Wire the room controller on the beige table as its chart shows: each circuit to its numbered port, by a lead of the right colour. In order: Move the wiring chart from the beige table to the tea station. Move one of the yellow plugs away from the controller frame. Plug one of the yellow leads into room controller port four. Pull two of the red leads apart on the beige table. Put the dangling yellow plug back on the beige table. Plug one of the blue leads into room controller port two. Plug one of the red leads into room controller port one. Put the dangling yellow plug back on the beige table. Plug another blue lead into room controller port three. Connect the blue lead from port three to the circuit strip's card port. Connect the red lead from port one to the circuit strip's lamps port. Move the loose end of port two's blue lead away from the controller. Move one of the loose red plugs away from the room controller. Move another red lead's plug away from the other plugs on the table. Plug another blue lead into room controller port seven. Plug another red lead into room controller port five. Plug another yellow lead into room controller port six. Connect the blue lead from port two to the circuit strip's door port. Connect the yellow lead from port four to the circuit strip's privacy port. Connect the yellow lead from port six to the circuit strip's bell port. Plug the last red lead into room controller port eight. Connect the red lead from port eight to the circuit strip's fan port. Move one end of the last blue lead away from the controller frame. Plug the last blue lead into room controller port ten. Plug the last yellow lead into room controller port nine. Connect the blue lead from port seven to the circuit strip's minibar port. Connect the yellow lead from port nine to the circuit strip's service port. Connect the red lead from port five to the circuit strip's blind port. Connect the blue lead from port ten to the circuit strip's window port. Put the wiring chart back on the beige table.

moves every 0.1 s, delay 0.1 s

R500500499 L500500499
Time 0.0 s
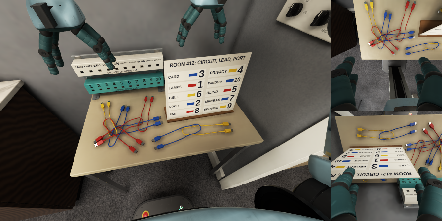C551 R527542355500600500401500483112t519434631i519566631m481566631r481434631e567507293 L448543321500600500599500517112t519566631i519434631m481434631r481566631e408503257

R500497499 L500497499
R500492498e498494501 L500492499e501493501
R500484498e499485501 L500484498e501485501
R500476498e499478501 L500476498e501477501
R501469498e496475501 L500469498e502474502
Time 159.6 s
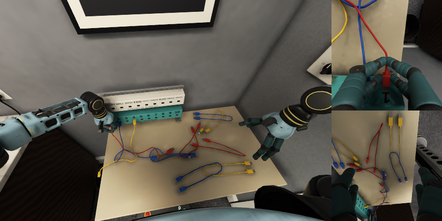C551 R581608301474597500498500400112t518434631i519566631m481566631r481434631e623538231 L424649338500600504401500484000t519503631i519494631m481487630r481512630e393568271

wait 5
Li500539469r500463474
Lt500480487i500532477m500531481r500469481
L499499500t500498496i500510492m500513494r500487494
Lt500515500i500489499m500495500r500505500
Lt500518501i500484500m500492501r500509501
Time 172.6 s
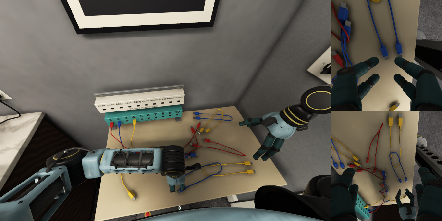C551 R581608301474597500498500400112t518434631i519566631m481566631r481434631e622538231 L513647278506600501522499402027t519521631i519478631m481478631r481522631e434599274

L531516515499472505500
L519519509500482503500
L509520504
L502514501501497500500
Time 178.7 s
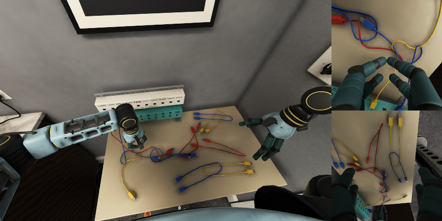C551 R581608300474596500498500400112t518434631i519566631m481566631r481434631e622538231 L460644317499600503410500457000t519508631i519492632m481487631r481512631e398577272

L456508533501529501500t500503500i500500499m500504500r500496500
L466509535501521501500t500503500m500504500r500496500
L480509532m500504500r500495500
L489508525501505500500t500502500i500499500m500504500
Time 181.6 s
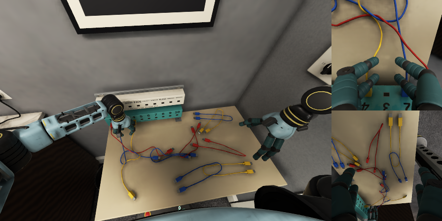C551 R581608300474597500498500400112t518434631i519566631m481566631r481434631e622538230 L446648333499600504401500485028t519522631i519478631m481478631r481523631e399575274

L500492491
L502486481
L506480469500499500500
L515480461500493500500
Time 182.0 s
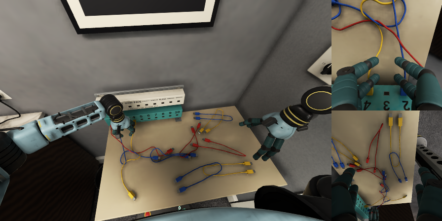C551 R581608300474597500498500400112t518434631i519566631m481566631r481434631e622538230 L447644328499600505401500485027t519522631i519478631m481478631r481522631e395574271

L527486459499483500500
L541495461498473500500e509506506
L551501465498466499500
L556504467498462499500
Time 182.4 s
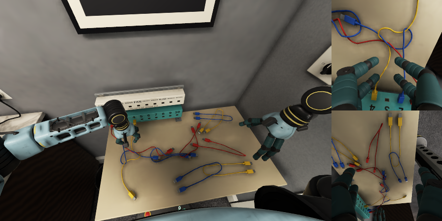C551 R581608301474597500498500400112t518434631i519566631m481566631r481434631e623538231 L460641315498600504409500459027t519522631i519478631m481478631r481522631e397575272

L558505469498460499500
L559506468499459499500
L558506469499458499500
L557506469499458499500
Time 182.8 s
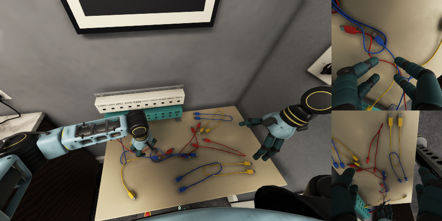C551 R581608300474597500498500400112t518434631i519566631m481566631r481434631e622538231 L480643304497600501438499421027t519522631i519478631m481478631r481522631e409583277

L556506470499458498500
L556506470500458498500
L555506470500458498500e547521500
L554505471500458498500
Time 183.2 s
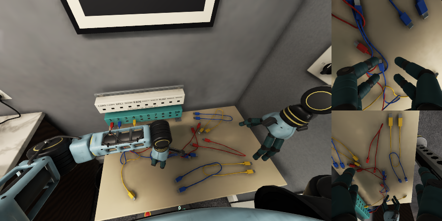C551 R581608300474597500498500400112t518434631i519566631m481566631r481434631e622538231 L499646294498600500484499401027t519522631i519478631m481478631r481522631e425592278

L553505471500459498500
L550508472501461498500
L544512474501464499500
L533516480501472499500
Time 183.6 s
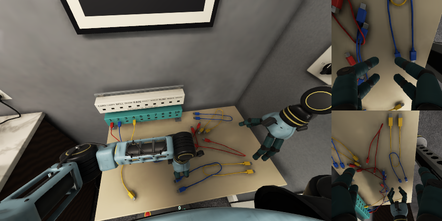C551 R581608301474597500498500400112t518434631i519566631m481566631r481434631e622538231 L517649285500600499531500405027t519522631i519478631m481478631r481522631e441598275

L519519487
L508517494501493499500
hold
L499504499
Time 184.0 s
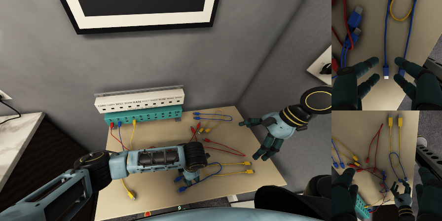C551 R581608301474597500498500400112t518434631i519566631m481566631r481434631e622538231 L522654282500600500544500410027t519522631i519478631m481478631r481522631e446601272

hold
hold
L499500499
hold
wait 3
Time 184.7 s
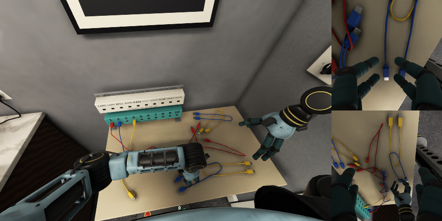C551 R581608301474597500498500400112t518434631i519566631m481566631r481434631e622538231 L522655282500600500544500410027t519522631i519478631m481478631r481522631e446602271

L496507499500498500500
L493515498500496499500
L492521498500495499500
L493522498
L495519499500498500500
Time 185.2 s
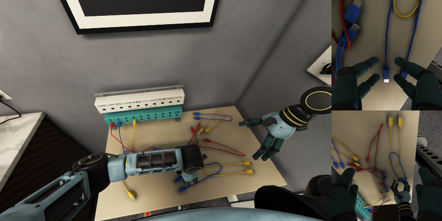C551 R581608301474597500498500400112t518434631i519566631m481566631r481434631e622538231 L520660282501600500548500412027t519522631i519478631m481478631r481522631e444604269

L498515499
L499508499
hold
hold
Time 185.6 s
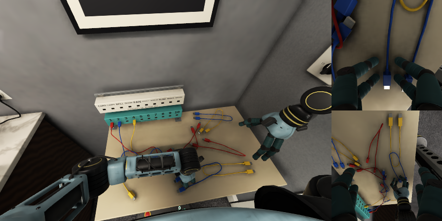C551 R581608301474597500498500400112t518434631i519566631m481566631r481434631e622538231 L519665282501600500549499413027t519522631i519478631m481478631r481522631e444605268

hold
L499500499t500496500i500505500m500505500r500495500
L499501499
Lt500496500m500505500
Lt500496500i500505500m500505500r500495500
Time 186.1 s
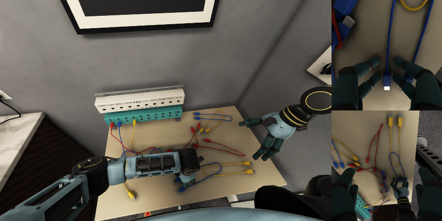C551 R581608301474597500498500400112t518434631i519566631m481566631r481434631e622538231 L519665282501600500549500413020t519518631i519482631m481481631r481518631e444605268

Lt500496500m500505500
Lt500496500i500505500m500505500r500495500
Lt500496500i500505500m500505500r500495500
Lt500496500i500505500m500501500r500501500
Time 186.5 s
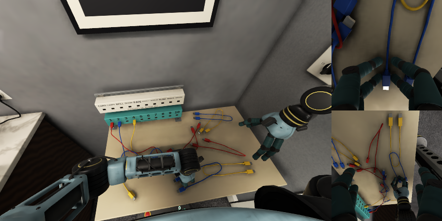C551 R581608301474597500498500400112t518434631i519566631m481566631r481434631e622538231 L519665282501600500549500413011t519513631i519487631m481484631r481514631e444605268

Lt500496500i500505500
Lt500496500i500505500r500501499
Lt500496500i500505500
Lt500496500i500505500
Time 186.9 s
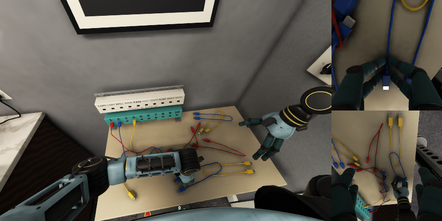C551 R581608301474597500498500400112t518434631i519566631m481566631r481434631e622538231 L519665282501600500549500413000t519509631i519492631m481484631r481515631e444605268

Lt500495500i500505500
Lt500494500i500506500
L500500499t500493499i500507499
L500499499t500493496i500510495m500508497r500493498
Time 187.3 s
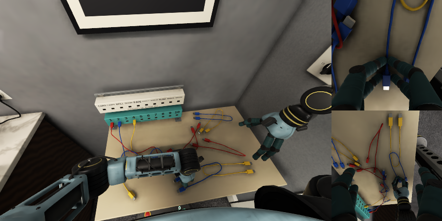C551 R581608301474597500498500400112t518434631i519566631m481566631r481434631e622538231 L519665282501600500549500413000t519507633i519493633m481484631r481515631e444605269

L500495499t500482490i500526485m500525489r500477490e500497504
L500488499t500474482i500538471m500536477r500465478
L498473499t500471480i500541466m500539473r500462474
L496461501500503500500
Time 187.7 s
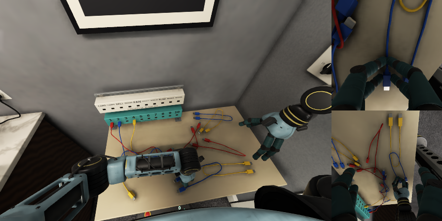C551 R581608301474597500498500400112t518434631i519566631m481566631r481434631e622538231 L519662282501600500549500413000t519505631i519494632m481488630r481513630e443603270

L486459507500511500500
L476463514500520501500i500539467
L464472521500529501500t499473481
L456478526500535502500e463475517
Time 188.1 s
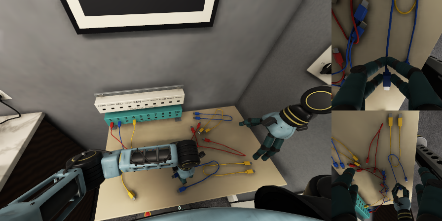C551 R581608301474596500498500400112t518434631i519566631m481566631r481434631e622538231 L514649285501600500536500407000t519504631i519495632m481488630r481513630e436599275

L452483529500539502500
L450485529500540502500
L449490529500540501500
L448494529500540501500
